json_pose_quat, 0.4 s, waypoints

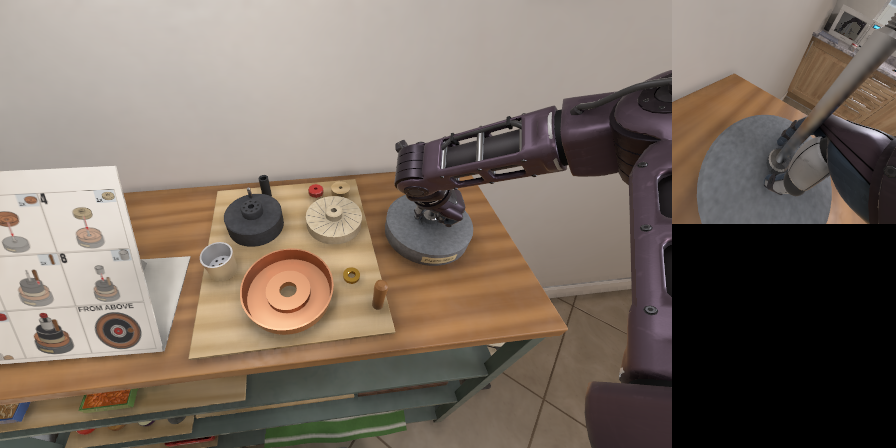R 543 -259 61, 29 8 -95, 2 -100 -8, 39, tips 12 13 104, 20 65 105, 5 65 105, -8 34 50, -18 33 45. Base. Camera 129 -11 528, 66 -8 -75, -13 -99 0
{"arm": {"position": [0.543, -0.259, 0.061], "rotation": [0.043, -0.988, -0.002, -0.147], "gripper": 0.039, "thumb": [0.012, 0.013, 0.104], "index": [0.020, 0.065, 0.105], "middle": [0.005, 0.065, 0.105], "ring": [-0.008, 0.034, 0.050], "little": [-0.018, 0.033, 0.045]}, "base": [0.000, 0.000, 0.000]}

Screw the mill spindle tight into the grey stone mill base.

{"arm": {"position": [0.542, -0.259, 0.060], "rotation": [0.093, -0.920, -0.361, -0.120], "gripper": 0.043, "thumb": [0.012, 0.013, 0.105], "middle": [0.005, 0.071, 0.105], "ring": [-0.008, 0.034, 0.053], "little": [-0.017, 0.032, 0.049]}}
